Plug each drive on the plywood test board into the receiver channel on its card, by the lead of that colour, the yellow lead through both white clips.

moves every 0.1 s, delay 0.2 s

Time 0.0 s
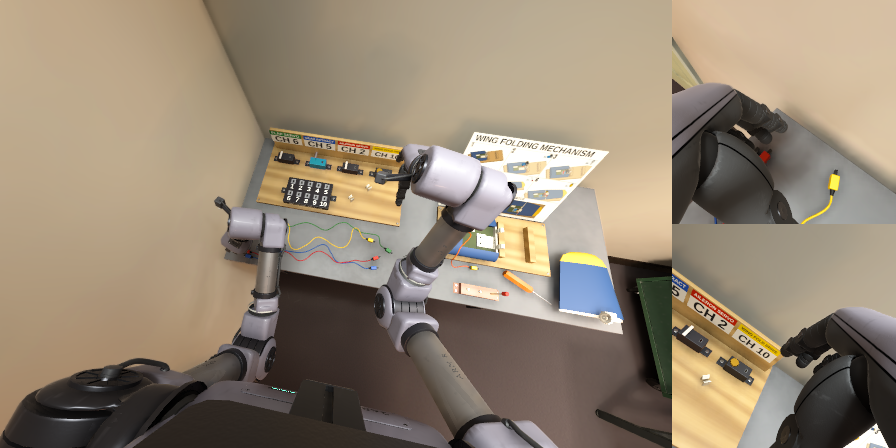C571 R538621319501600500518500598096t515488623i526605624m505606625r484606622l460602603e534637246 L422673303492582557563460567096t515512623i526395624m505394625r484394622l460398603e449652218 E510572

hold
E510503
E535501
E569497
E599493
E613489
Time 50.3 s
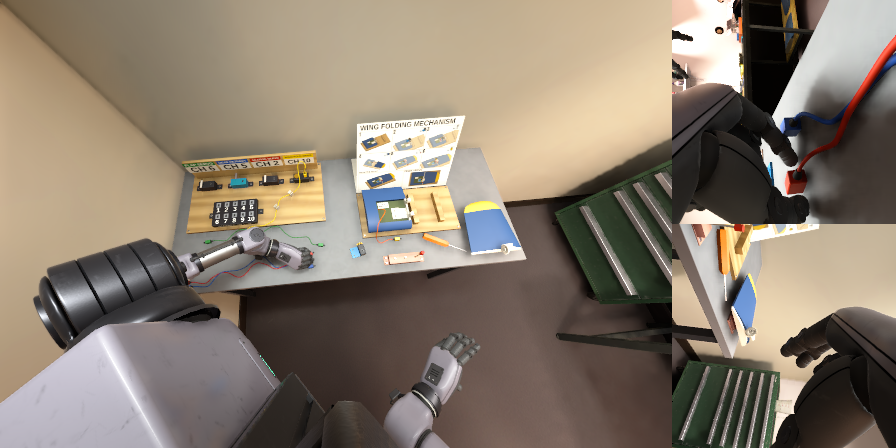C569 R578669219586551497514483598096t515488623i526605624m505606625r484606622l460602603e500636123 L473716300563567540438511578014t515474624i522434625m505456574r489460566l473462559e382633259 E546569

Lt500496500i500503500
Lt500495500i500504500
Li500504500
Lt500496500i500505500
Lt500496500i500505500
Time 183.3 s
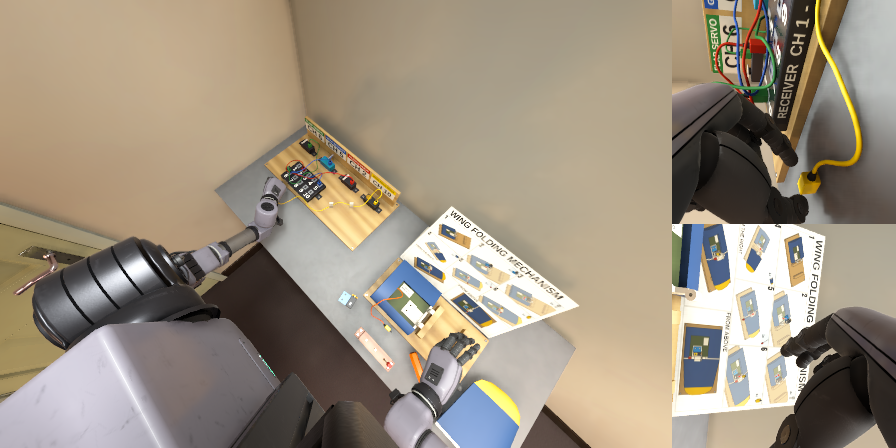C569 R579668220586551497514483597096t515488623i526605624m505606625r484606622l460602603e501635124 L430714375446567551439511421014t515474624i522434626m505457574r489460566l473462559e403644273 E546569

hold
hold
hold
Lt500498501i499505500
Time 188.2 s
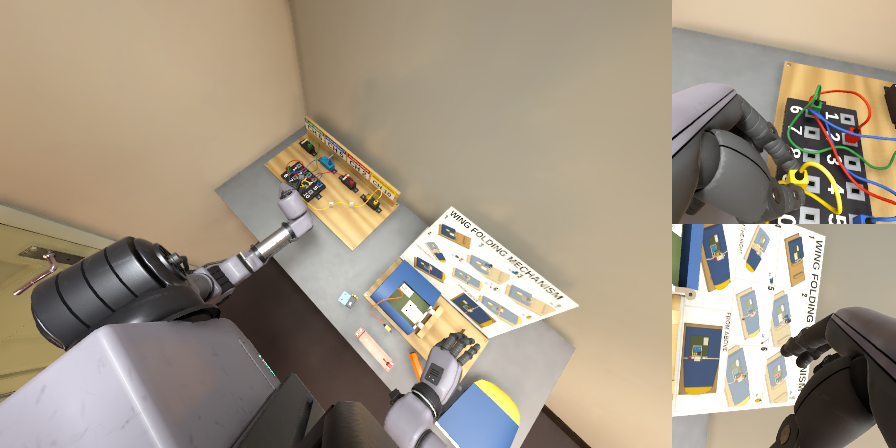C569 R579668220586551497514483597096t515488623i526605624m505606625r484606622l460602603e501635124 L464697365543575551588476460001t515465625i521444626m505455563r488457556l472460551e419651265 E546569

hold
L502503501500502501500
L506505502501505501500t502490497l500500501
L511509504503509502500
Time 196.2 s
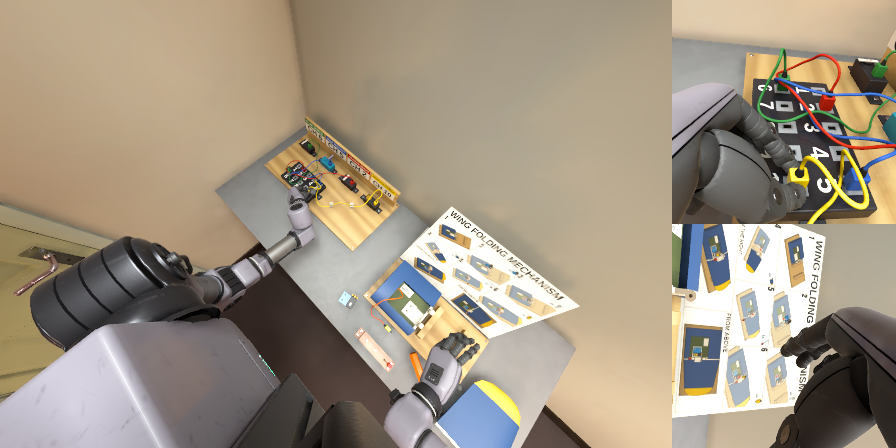C569 R579669221586551497514482597096t515488623i526605624m505606625r484606622l460602603e501635124 L471709368544574551581491443000t517465624i521444626m505455563r488457556l472460551e426653264 E546569

L499509498
L499506498498500501500
L500503499
L499500499498499500500
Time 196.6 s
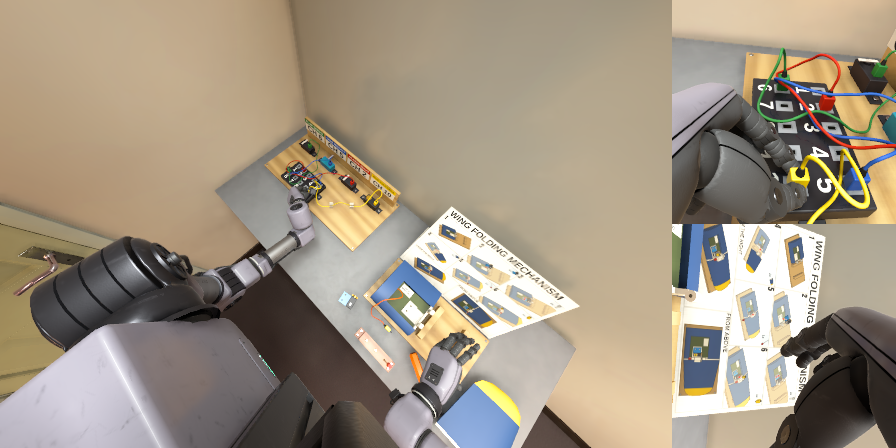C569 R579669220586551497514482597096t515488623i526605624m505606625r484606622l460602603e501635124 L472709368544574550581490443000t517465624i521444626m505455563r488457556l472460551e426653264 E546569

L499500499498499500500
hold
hold
Lt503486496i499515494
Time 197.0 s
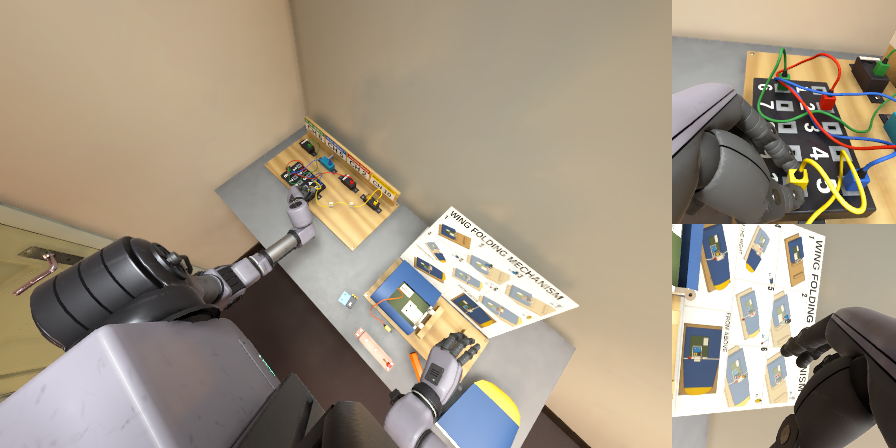C569 R579668220586551497514483597096t515488623i526605624m505606625r484606622l460602603e501635124 L471708368544575549582489443000t515465624i521445626m505455563r488457556l472460551e426653265 E546569

Lt501495499i500505499
Lt500501500i500499500
hold
L500501499i500499499
Lt500501500
Lt499503500i500497500
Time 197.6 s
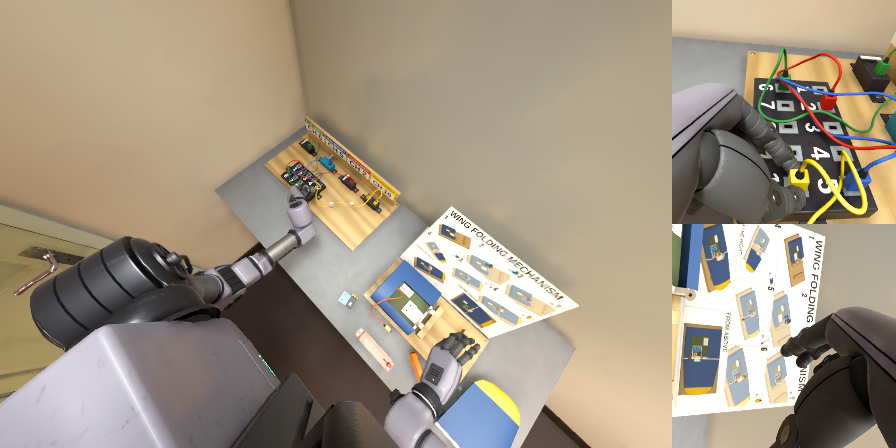C569 R579668220586551497514483597096t515488623i526605624m505606625r484606622l460602603e501635124 L471709368544575549582489443003t515467624i521442626m505455563r488457556l472460551e426653265 E546569

Lt499507500i501492500m500501503r500501503l500501502
Lt499511499i501490499m500501507r500501505l500501504
Lt499512499i501493499m500502507r500501505l500501504
Li500497500m500500506r500501505l500501505
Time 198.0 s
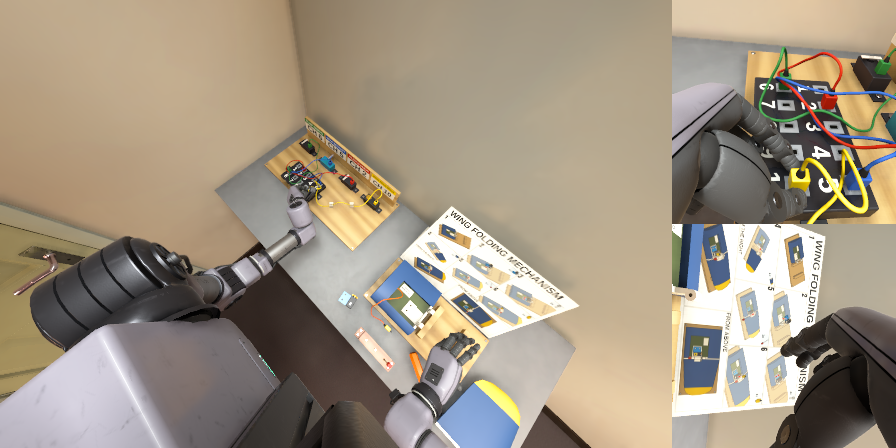C569 R579668220586551497514483597096t515488623i526605624m505606625r484606622l460602603e501635124 L471709367544575549582489443011t515472624i522436626m505456566r488458558l473461553e426653265 E546569

Lt500500501m500500505r500501505l500501504
Lt501496501i500501500m500499504r500501504l500501504
Lt501494501
hold
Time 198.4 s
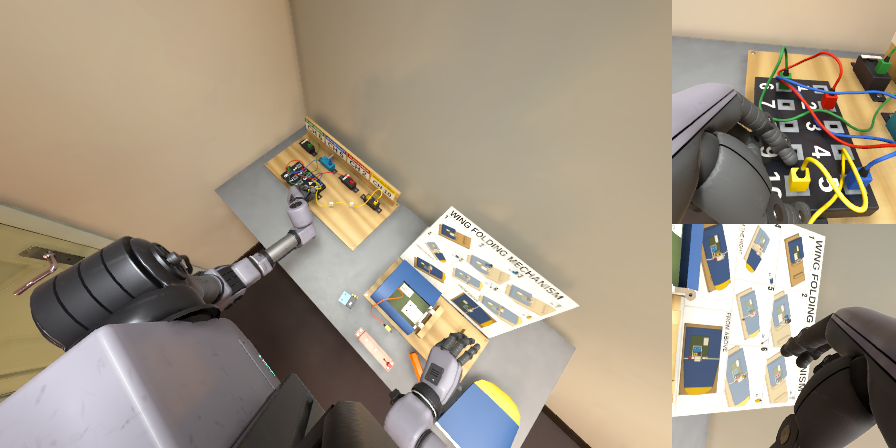C569 R579668220586551497514483597096t515488623i526605624m505606625r484606622l460602603e501635124 L471709367544575549582489443018t515477624i522433626m505457573r489459565l473462558e426653265 E546569

Lt500498500
L499498500
L498494498
L496488496
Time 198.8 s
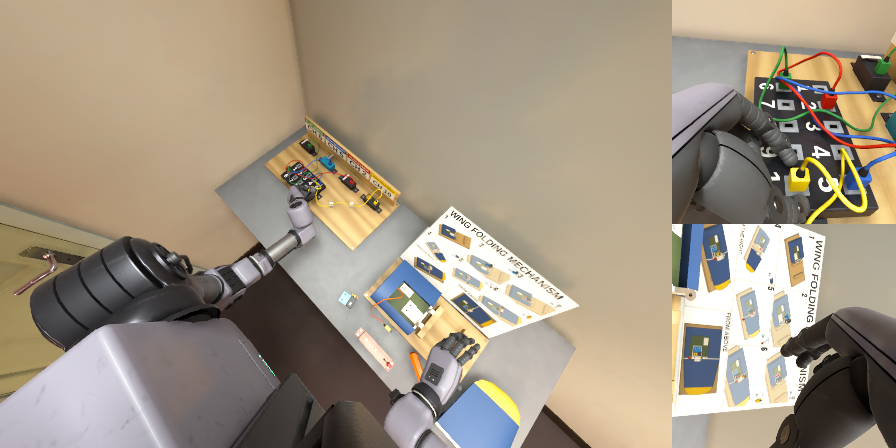C569 R579668220586551497514483597096t515488623i526605624m505606625r484606622l460602603e501635124 L471708367544575549582489443014t515474624i522434625m505456574r489460565l473462559e426653265 E546569

L495480492
L496472489500502500500
L501470483500504500500
L508473476500506500500
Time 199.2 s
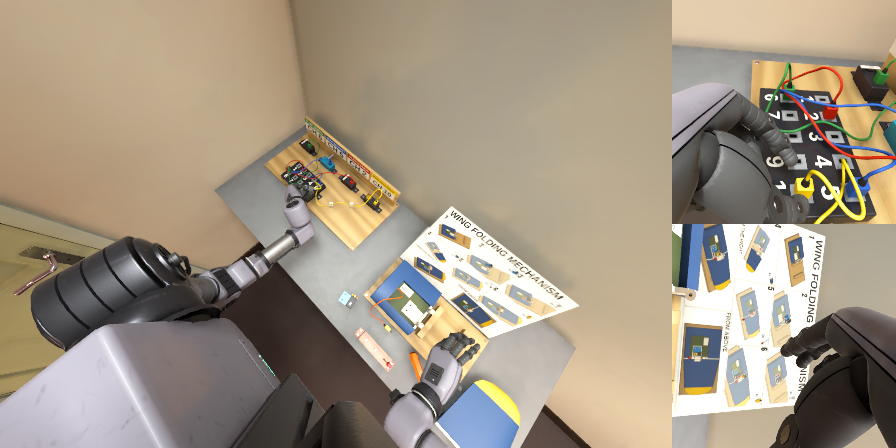C569 R579668220586551497514483597096t515488623i526605624m505606625r484606622l460602603e501635124 L470701364544575549581489443014t515473624i522434625m505456574r489460565l473462559e421652262 E546569

L517480468500509500500
L522486464500512500500
L523489464500513500500
L521491468500511500500
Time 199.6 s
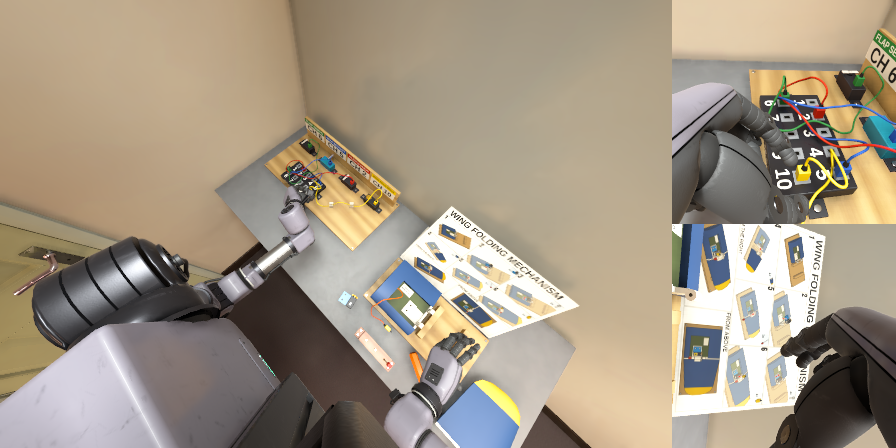C569 R579668220586551497514483597096t515488623i526605624m505606625r484606622l460602603e501635124 L476691352550576543574489433014t515474624i522434625m505456574r489460565l473462559e420652250 E546569

L516494476500508499500
L511496484500506499500
hold
L501499498
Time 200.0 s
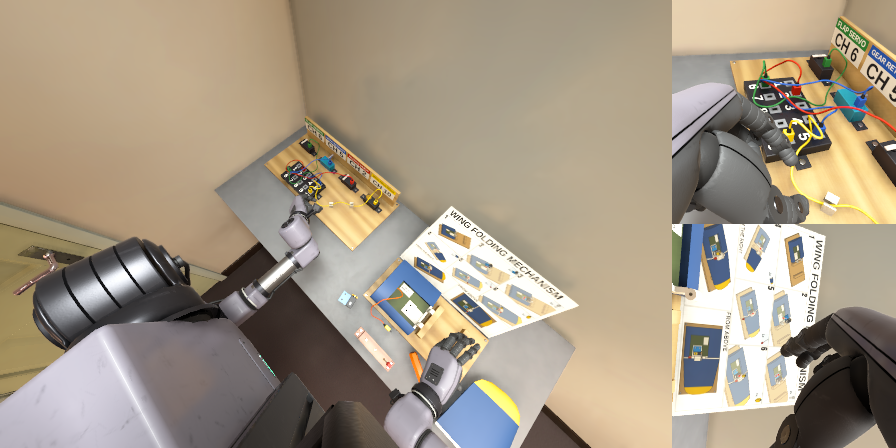C569 R579668220586551497514483597096t515488623i526605624m505606625r484606622l460602603e501635124 L483688341555575536564489424014t515474624i522434625m505456574r489460565l473462559e424651239 E546569

hold
L500500500
hold
hold
L501501500
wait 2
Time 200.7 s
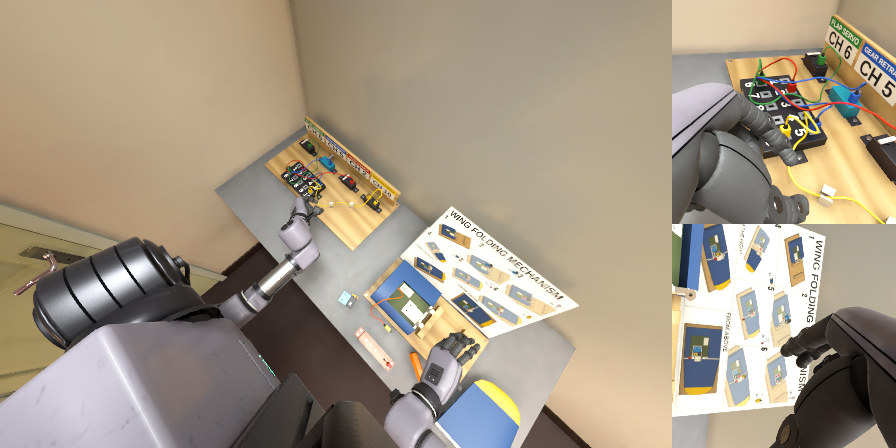C569 R579668220586551497514483597096t515488623i526605624m505606625r484606622l460602603e501635124 L483689341555575536564489424014t515474624i522434625m505456574r489460565l473462559e424651239 E546569

hold
hold
hold
hold
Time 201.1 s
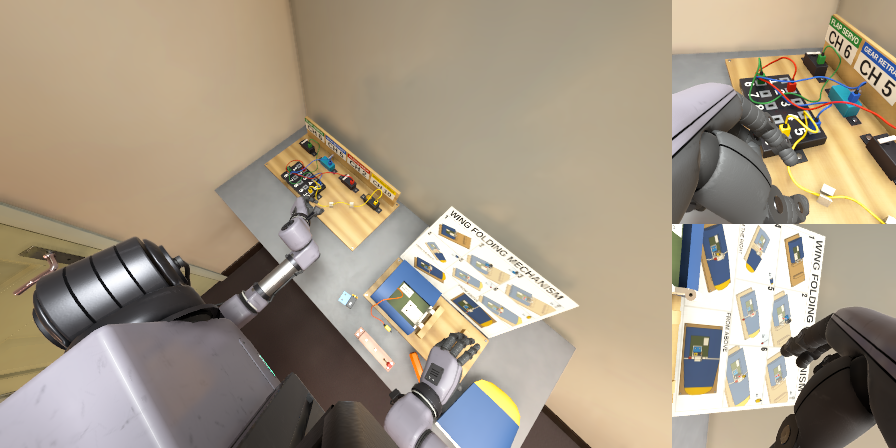C569 R579668220586551497514483597096t515488623i526605624m505606625r484606622l460602603e501635124 L483689341555575536564489424014t515474624i522434625m505456574r489460565l473462559e424651239 E546569

hold
hold
hold
hold
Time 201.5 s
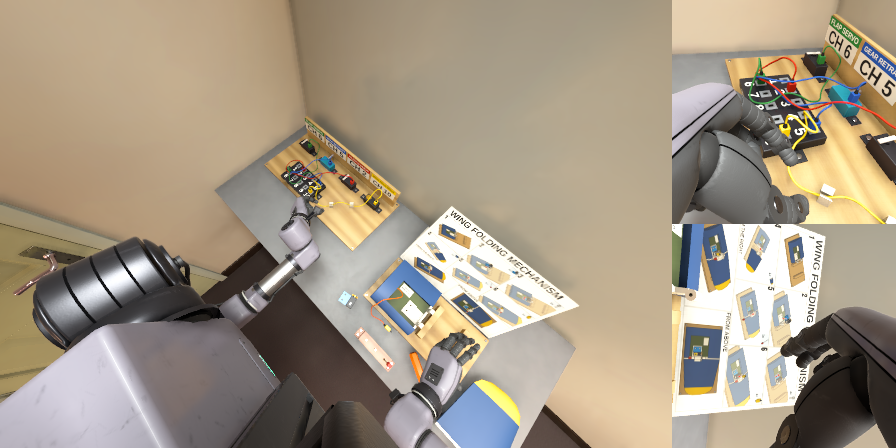C569 R579668220586551497514483597096t515488623i526605624m505606625r484606622l460602603e501635124 L483689341555575536564489424014t515474624i522434625m505456574r489460565l473462559e424651239 E546569

done
